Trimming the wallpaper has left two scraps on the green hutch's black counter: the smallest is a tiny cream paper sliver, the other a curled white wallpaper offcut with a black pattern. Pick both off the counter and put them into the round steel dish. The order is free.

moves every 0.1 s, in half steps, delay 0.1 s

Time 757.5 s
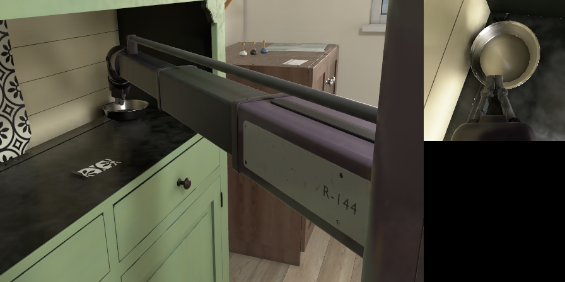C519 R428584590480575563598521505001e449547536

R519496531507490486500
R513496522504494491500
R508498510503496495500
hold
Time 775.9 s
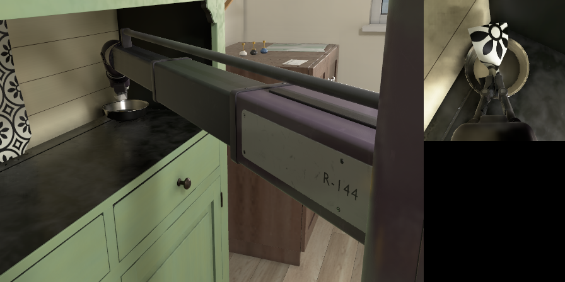C519 R428582592492577564599500514002e444543538

R500550500e501544504
R500542500e502544498
R500526500e502528498
hold
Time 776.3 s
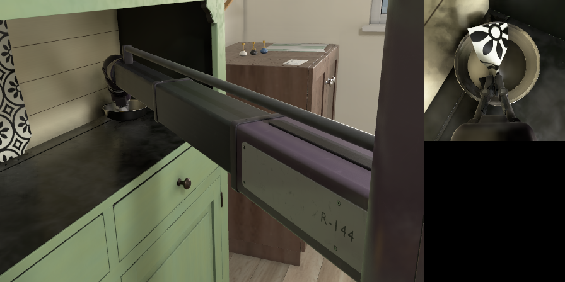C519 R428592592492576564599500514002e444555538

hold
hold
hold
R500500500500500500510
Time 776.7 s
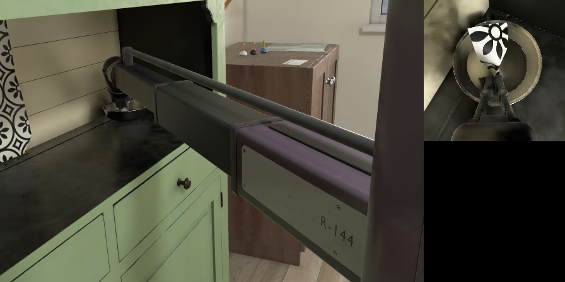C519 R428592592492576564599500514002e444555538

hold
hold
hold
R500500500500500500532
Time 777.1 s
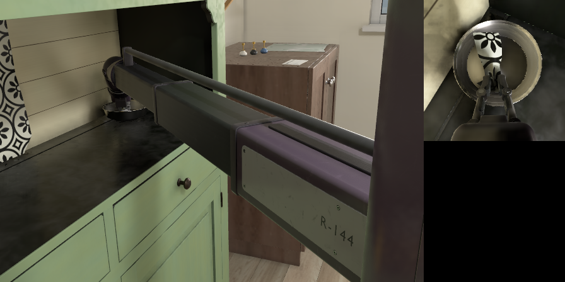C519 R428592592492576564599500514012e444555538

hold
hold
hold
hold
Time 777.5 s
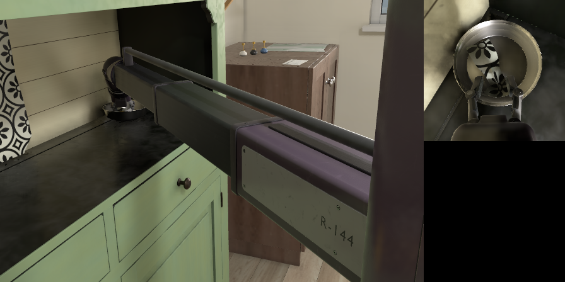C519 R428592592492577564599500514044e444555538

hold
hold
hold
hold
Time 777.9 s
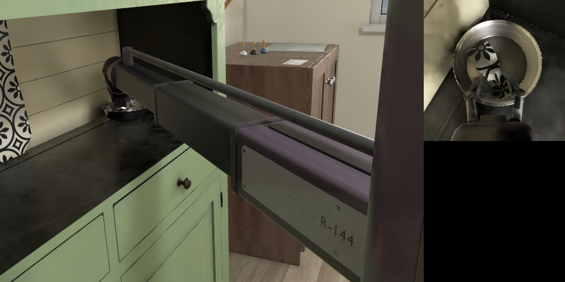C519 R428592592492577564599500514044e444555538

hold
R500494500
R500480500e500482500
R500464500e502466500
R500452500e502458498
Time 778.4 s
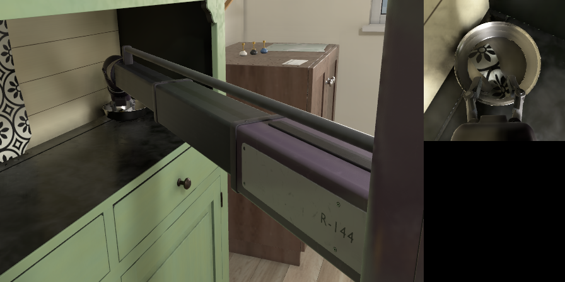C519 R428589592492576564599500514044e444551538

R500450500e502456498
R500456500e500456500
R500468500e500468500
hold
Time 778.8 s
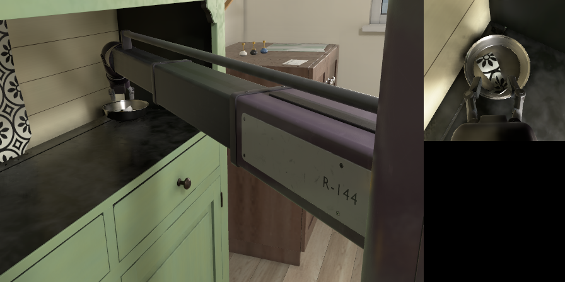C519 R428580592492576564599500514044e444542538

hold
hold
hold
R506502489498500500500
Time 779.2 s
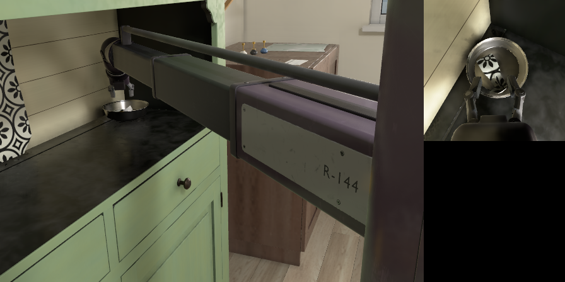C519 R428579592492577564599500514044e444542538

R513504475496500501507
R521508456492500500500
R526512441489500498513
R532514430487500497500
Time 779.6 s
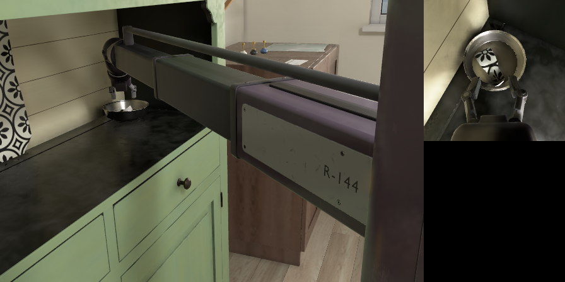C519 R431580585492579560599500514052e447542532

R535514425485500497508
R532512430485500499500
R527510439487500499506
R524508450489500498500
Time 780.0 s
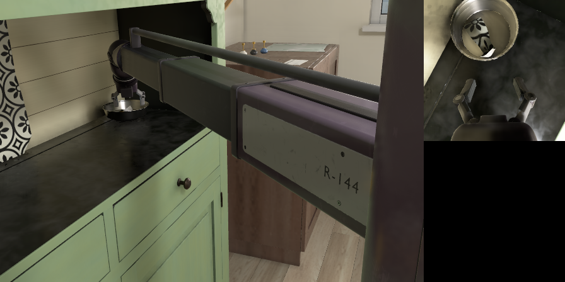C519 R438583570493585552599500514064e454542521

R520506459489500498500
R513504468
R509504477496500499500
hold
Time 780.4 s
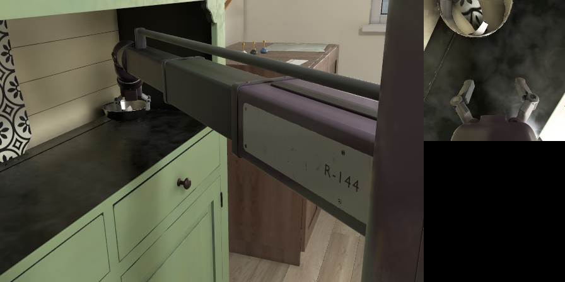C519 R442584561494588548599500514068e457542515

hold
hold
R500500500
hold
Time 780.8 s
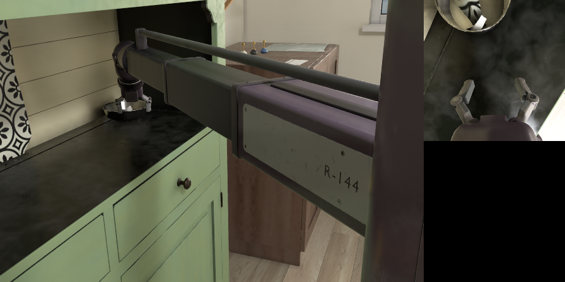C519 R442585561494588547599500514068e457542515

hold
hold
hold
hold
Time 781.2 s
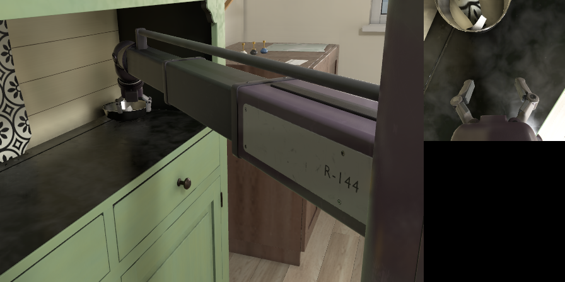C519 R442585561494588547599500514068e457542515

hold
hold
hold
hold
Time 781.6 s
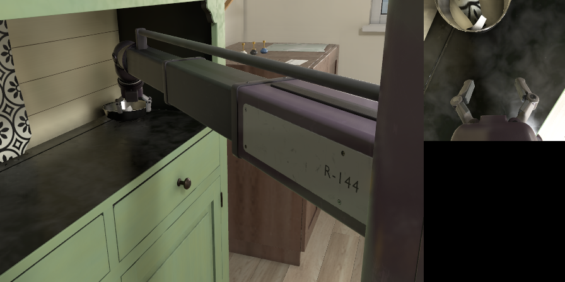C519 R442585561494588547599500514068e457542515

done
